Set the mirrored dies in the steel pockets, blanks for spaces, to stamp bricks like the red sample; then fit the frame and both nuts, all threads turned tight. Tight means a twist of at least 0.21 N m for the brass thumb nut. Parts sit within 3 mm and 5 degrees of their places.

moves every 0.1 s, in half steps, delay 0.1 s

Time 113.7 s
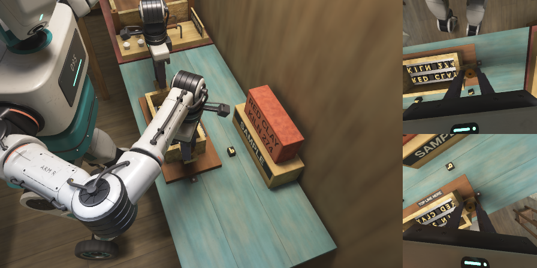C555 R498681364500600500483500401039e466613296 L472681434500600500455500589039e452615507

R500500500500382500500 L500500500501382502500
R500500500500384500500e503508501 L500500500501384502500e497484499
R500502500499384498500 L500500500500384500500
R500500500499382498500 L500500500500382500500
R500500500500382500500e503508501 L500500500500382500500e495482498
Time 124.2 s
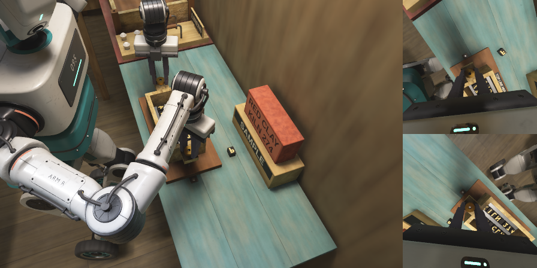C555 R498681364500600500432500573028e468622295 L472681434500600500598500482028e448598503

R500500500500618500500 L500500500499616498500
R500500500500618500500 L502500499500618500500
R501500502500618500500e497490499 L502500499500618500500e506518504
R501500502500618500500 L502500499500618500500
R501500502500616500500 L502500499499618498500
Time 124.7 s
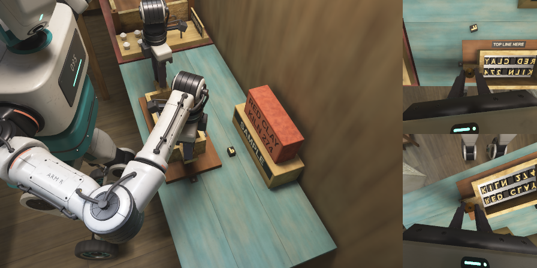C555 R498681364500600500535500594028e468621295 L471681434500600500527500404028e449603505

R501500502500616500500e498490501 L501500497499616498500e506516504
R501500502500618500500 L501500497500618500500
R501500502500618500500 L501500497500618500500
R501500502500618500500e498488501 L501500497500618500500e503514503
R501500502500618500500 L501500497498618501500
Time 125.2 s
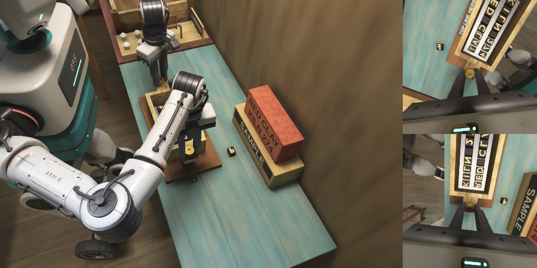C555 R498681364500600500600500510028e467618295 L472681434500600500426500433028e451608506

R501500502500618500500 L501500497498618501500
R501500502500618500500e498488501 L501500497500618500500e504510501
R501500502500618500500 L501500497500618500500
R501500502500618500500 L501500497498618501500
R501500502500618500500e498486501 L499500498498618501500e501514504
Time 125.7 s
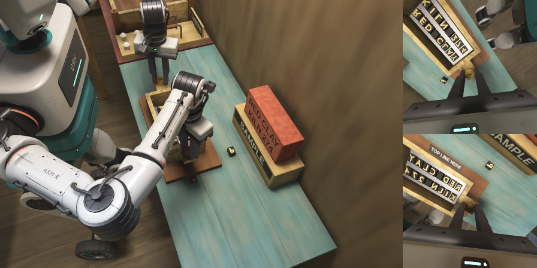C555 R498681364500600500552500415028e467616295 L472681434500600501407500538028e452613506

R503500501499616498500 L499502498498618501500
R503500501499616498500 L499502498499618498500
R503500501500618500500e496486501 L499502498500618500500e503512501
R503500501500618500500 L499502498498618501500
R503500501500618500500 L499502498498618501500
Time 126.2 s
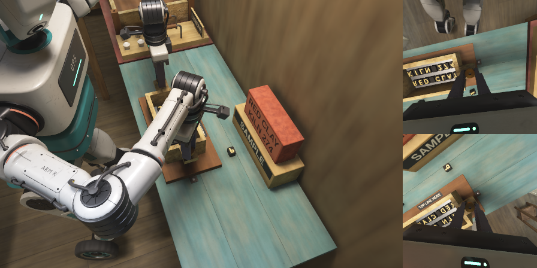C555 R498681364500600500446500416028e466612296 L472681434500600500493500600028e453616507

R503500501500618500500e496486501 L499502498500618500500e504510499
R502500499500618500500 L499500498500618500500
R500500500500610500500 L499500498500608500500
R500500500500568500500 L499500498500568500500
R500500500500524500500
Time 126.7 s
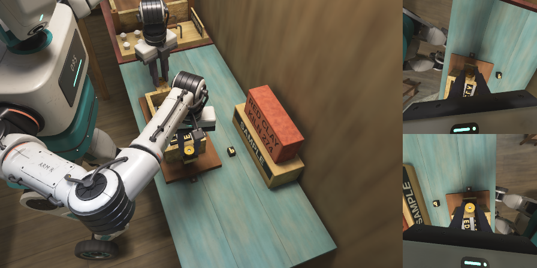C555 R498681364500600500400500504028e465609296 L472681434500600500582500557028e453620507

L500500500500504500500
hold
hold
R500500500500500500511 L499500498500500500511
hold
hold
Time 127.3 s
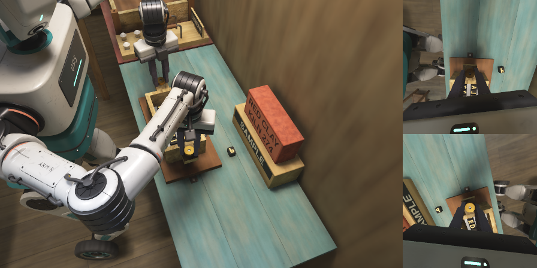C555 R498681364500600500400500509038e466609296 L472681434500600500585499552028e454620506

hold
R500500500500492500500 L500500500500492500500
R500500500500450500500e500500500 L501500502500450500500e497490503
R500500500500406500500 L501500502500406500500
R500500500500388500500 L500500500500388500500e496484501
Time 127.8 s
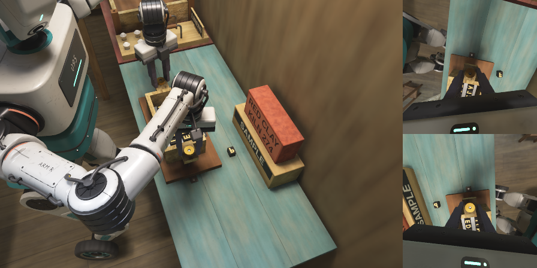C555 R498681364500600500404500472039e466610296 L472681434500600500561500579039e453618506

R502502499500386500500 L500500500500386500500
R500500500500384500500e501508497 L500500500500384500500
R500500500500384500500 L500500500498384501500
R500500500499384498500 L500500500500384500500e496486501
R500500500500384500500 L500502500500384500500
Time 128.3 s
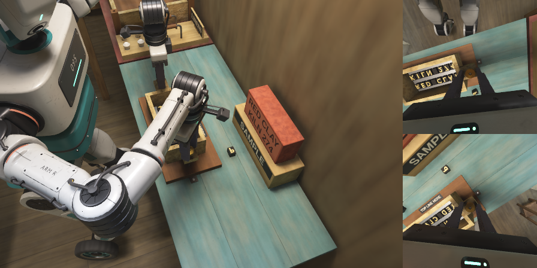C555 R498682364500600500481500402039e466614295 L472682434500600500457500590039e452615507

R500500500500384500500 L500500500500384500500e496484499
R500500500500384500500 L500500500500384500500
R500500500500384500500e503508501 L500498500500384500500
R500500500500386500500 L500500500500384500500
R500500500500386500500 L500500500500384500500e495480498
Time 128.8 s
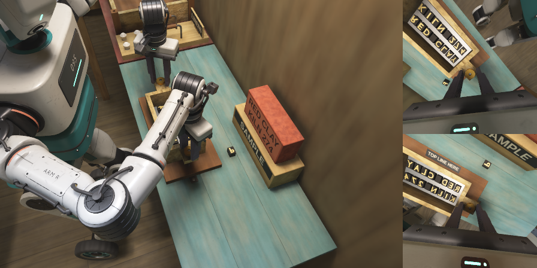C555 R498681364500600500579500438039e467617295 L472681434500600500400500502039e452611506

R500500500500384500500e503508501 L500500500500384500500
R500500500499384498500 L500500500500384500500
R500502500499384498500 L500500500498386501500
R500500500500384500500e499504498 L500500500498386501500
R500500500500392500500 L500500500500392500500e494482496
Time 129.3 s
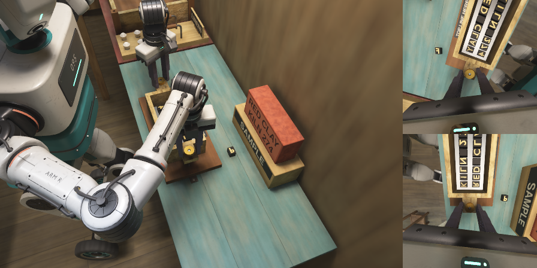C555 R498682364500600500591500542039e468619295 L472682434500600500452500412039e450607506

R500500500500432500500 L500500500500432500500
L500500500500476500500
hold
hold
R500500500500500500461 L500500500500502500461
hold
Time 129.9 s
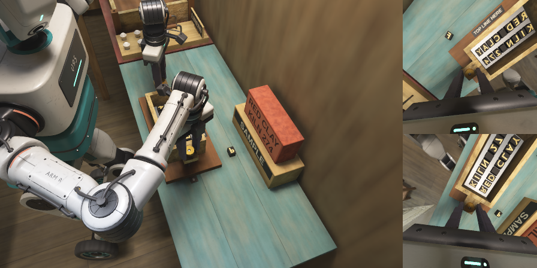C555 R498682364500600500574500567039e468620295 L472682434500600500481500402039e450605505

hold
hold
hold
hold
R501500502500508500500 L499500498500506500500
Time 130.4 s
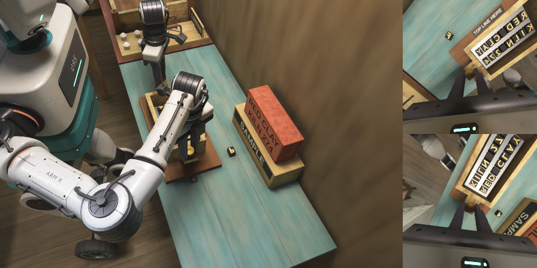C555 R498682364500600500574500567028e468620295 L472682434500600500480500402027e450605505

R501500502500542500500 L499500498500542500500
R501500502500578500500 L499500498500580500500
R501500502500596500500 L499500498500596500500e504512501
R501500502500600500500 L499500498500598500500
R500500500500600500500e497488499 L499500498500600500500
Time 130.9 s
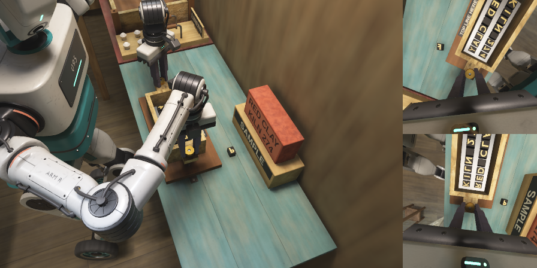C555 R498682364500600500597500524028e468619295 L472682434500600500436500423027e450607506

R500500500500600500500 L499500498500600500500
R500500500500600500500 L500500500500600500500
R501500502500592500500e498490501 L500500500500594500500e502506499
R501500502499558498500 L500500500500558500500
L500500500500520500500
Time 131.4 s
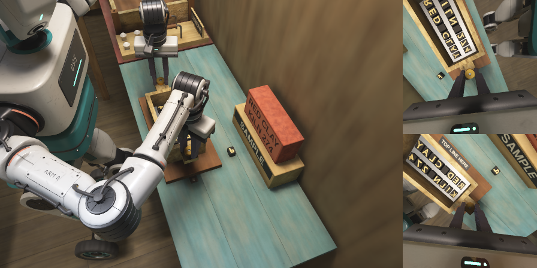C555 R498682364500600500574500433028e467616295 L472682434500600500400500510027e451611506

R500500500500502500500
hold
R500500500500508500500 L500500500500508500500
R500500500500548500500 L500500500500548500500
R500500500500592500500 L500500500500592500500
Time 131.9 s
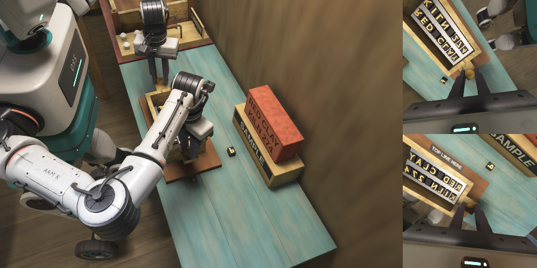C555 R498682364500600500566500425028e467616295 L472682434500600500402500521027e451612507

R500500500500612500500e499488503 L500500500500612500500
R500500500500616500500 L500500500500616500500
R501500502500618500500e496486501 L502500499500618500500e504508499
R501500502502610499500 L502500499500612500500
R501500502502570499500 L501498497499570498500
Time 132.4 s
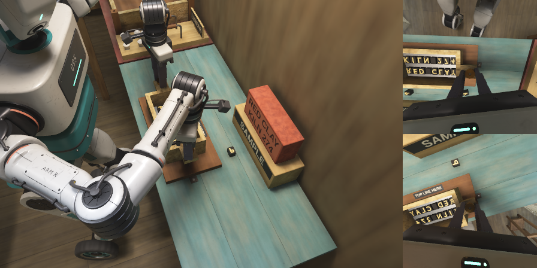C555 R498682364500600500469500405029e466613295 L472682434499600500468500595030e453616507

L501500497499526498500
R501500502500504500500
hold
R499500503500504500500 L501500497500502500500
R499500503500520500500 L501500497500518500500
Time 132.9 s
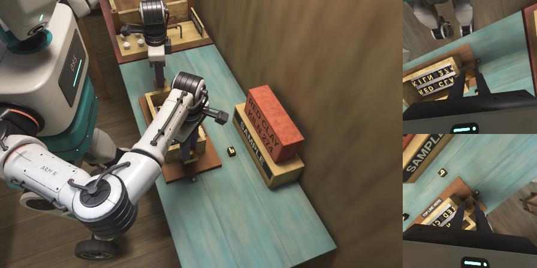C555 R498682364500600500450500413027e466613296 L472682434500600500490500599028e453616506

R501500502500538500500 L499500498498534501500
R501500502502546499500 L499500498498542501500
R501500502502548499500e498490501 L501500497500548500500
R501500502500548500500 L501500497500550500500
R503500501500546500500 L499500498498546501500
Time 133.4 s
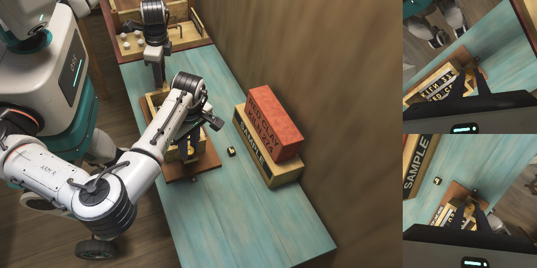C555 R498682364500600500423500436029e466611296 L472682434500600501524499597029e453617506

R502498499502528499500 L499500498498528501500
R502498499502510499500
hold
hold
R501500502500520500500
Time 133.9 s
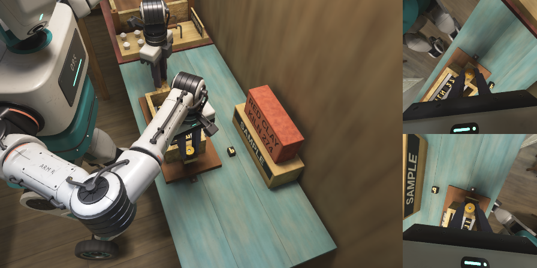C555 R498682364500600500414500450029e466611296 L472682434500600500539500592029e453618507

R501500502500540500500
R501500502500546500500
R502500499500546500500e496488499
R502500499500546500500 Le498494501
R500500500500542500500
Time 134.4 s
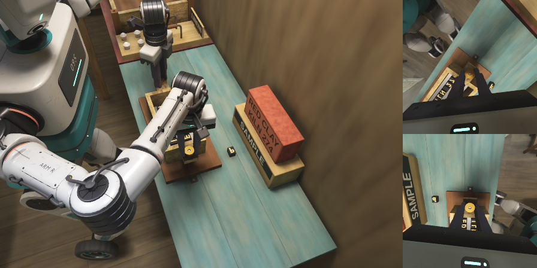C555 R498682364500600500401500483028e466609296 L472682434500600500539500592029e453618507

R500500500500530500500
hold
hold
R502500499500502500521 L499500498500502500521
hold
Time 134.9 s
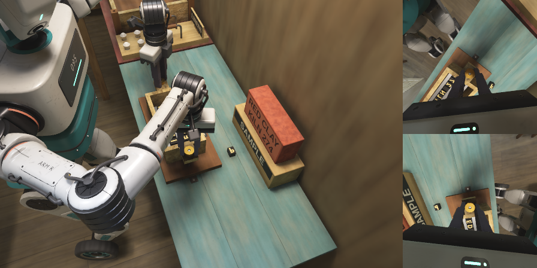C555 R498682364500600500400500499028e466609296 L472682434500600500539500592029e453617506

hold
hold
hold
R498500501
R498496501 L501498502
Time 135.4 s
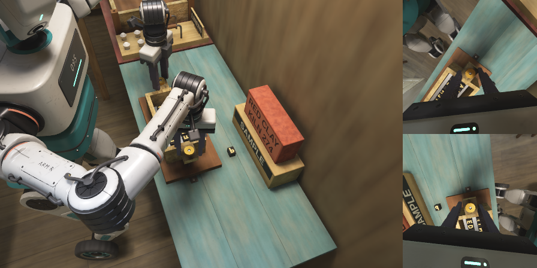C555 R498682364500600500400500500049e466609296 L472682434500600500540500592050e453617506

R500482500 L500482500
R499462496500496500500 L496462501500496500500
R493434481500482500500 L481434507499480498500
R489412464500464500500 L464412511500464500500
R485408446500452500500 L446406515500452500500e466446512
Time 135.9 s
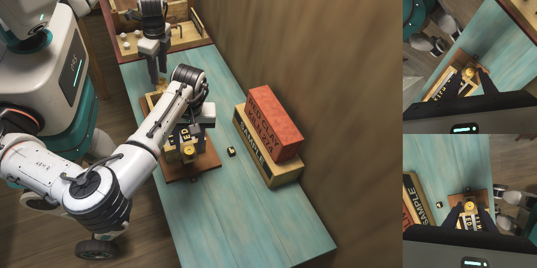C555 R497671361500600500400500490049e462605293 L469671435500600499530500595050e450611508

R482414436500448500500 L438414516500448500500e460446514
R484436448500462500500 L450436514501462502500e469460509
R491462467498478501500 L465462510501480502500
R497484486 L485482505501490502500
hold
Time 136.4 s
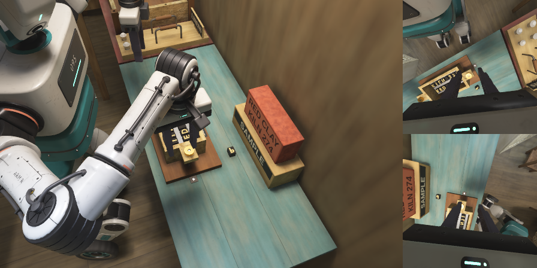C555 R494653349500600500409500458049e455603286 L456653438501600499498501600050e443602510

R502500499
hold
hold
hold
hold
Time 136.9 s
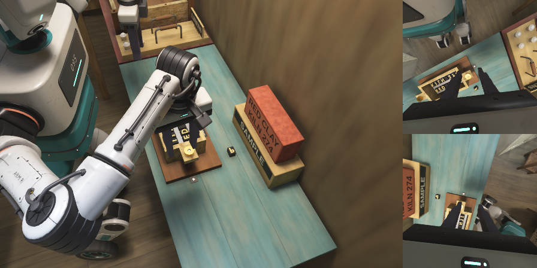C555 R494653348500600500409500458049e455602286 L456653438500600500497500600050e443602510

hold
hold
hold
hold
hold
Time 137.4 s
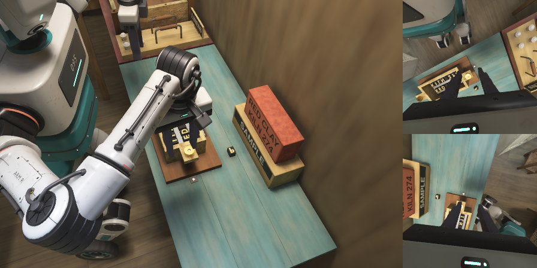C555 R494653348500600500409500458049e455602286 L456653438500600500497500600050e443602510

done
